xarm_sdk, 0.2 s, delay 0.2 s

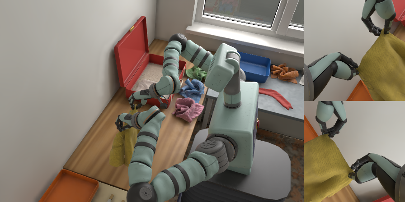R 480 41 283, 27 0 -96, 94 23 27, 2, tips 12 34 103, 19 48 105, 2 49 105. L 479 181 282, 27 1 -96, -94 22 -26, 0, tips 12 -41 102, 20 -47 106, 4 -42 103. Base. Camera 127 922 1171, 22 -71 -67, -94 -34 4
right.set_servo_cartesian([479.6, 40.7, 282.6, 164.5, 3.4, 103.0])
right.set_gripper_position(20)
right.move_thumb(12.4, 34.0, 103.2)
right.move_index(19.2, 47.5, 105.1)
right.move_middle(2.4, 49.4, 104.8)
left.set_servo_cartesian([478.8, 180.8, 282.2, -164.8, 3.9, -102.0])
left.set_gripper_position(0)
left.move_thumb(12.0, -40.8, 102.1)
left.move_index(19.5, -47.5, 105.5)
left.move_middle(3.9, -41.8, 103.0)
base.move(0.0, 0.0, 0.0)

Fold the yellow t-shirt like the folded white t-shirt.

right.set_servo_cartesian([484.1, -3.0, 303.8, 162.0, 4.2, 102.5])
right.set_gripper_position(0)
right.move_thumb(16.4, 61.5, 88.2)
right.move_index(16.6, 28.9, 95.5)
right.move_middle(4.4, 38.4, 99.8)
left.set_servo_cartesian([483.2, 136.4, 303.9, -162.1, 4.0, -102.2])
left.move_thumb(16.9, -64.3, 88.0)
left.move_index(15.7, -26.1, 94.8)
left.move_middle(4.1, -37.6, 100.4)
base.move(0.1, 0.1, 0.0)
